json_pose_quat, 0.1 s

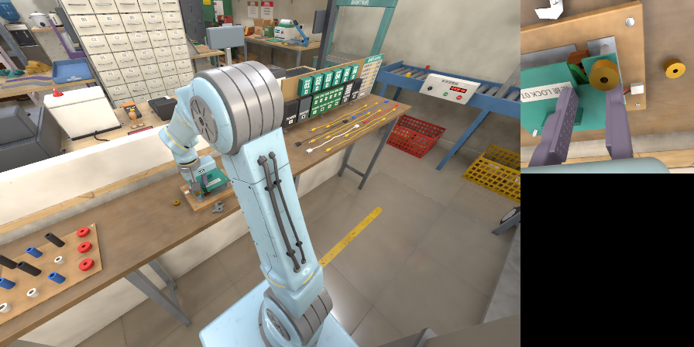R 501 43 70, 0 -1 -100, -3 100 -1, 28. Base. Camera 8 135 541, 60 -44 -67, -59 -81 0
{"arm": {"position": [0.501, 0.043, 0.070], "rotation": [0.001, -0.017, 1.000, -0.004], "gripper": 0.028}, "base": [0.000, 0.000, 0.000]}

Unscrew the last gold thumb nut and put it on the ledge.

{"arm": {"position": [0.487, 0.053, 0.071], "rotation": [0.000, -0.015, 1.000, -0.003]}}
